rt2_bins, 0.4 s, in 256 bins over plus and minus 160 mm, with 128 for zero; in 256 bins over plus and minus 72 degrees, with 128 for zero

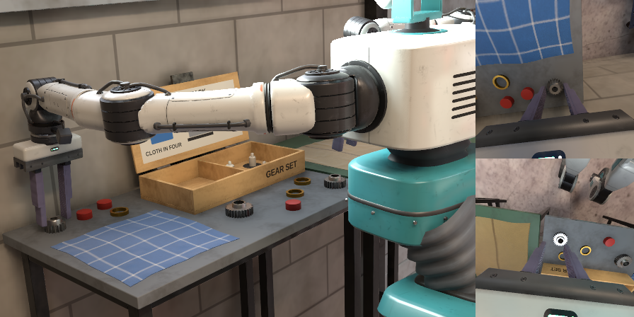R 376 -131 103, 17 3 -98, -18 98 0, 46. L 589 501 31, 9 2 -100, -18 98 0, 46. Base. Camera -669 920 486, 78 -56 -27, -59 -81 -5

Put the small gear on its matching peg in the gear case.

0 128 128 128 128 128 128 163 128 128 129 128 128 128 255 128 128 128
